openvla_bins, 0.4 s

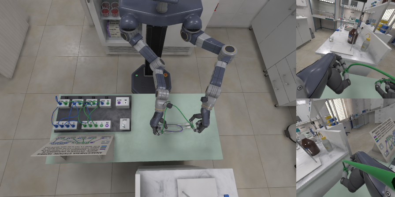R 87 212 943, 44 84 32, -81 52 -26, 3, tips 18 33 107, 18 57 109, 7 45 63, -10 43 56, -22 41 51. L 251 166 897, -68 52 51, -42 -85 31, 3, tips 18 -34 106, 20 -58 108, 6 -45 63, -10 -43 56, -22 -42 51. Base. Camera 1963, 4 -36 -93

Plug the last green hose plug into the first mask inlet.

79 150 76 122 149 168 0 128 128 128 128 128 128 128 128 128 128 128 128 128 128 128 90 163 111 116 95 109 0 129 122 125 129 132 125 128 128 128 128 128 128 128 128 128 128 128 128
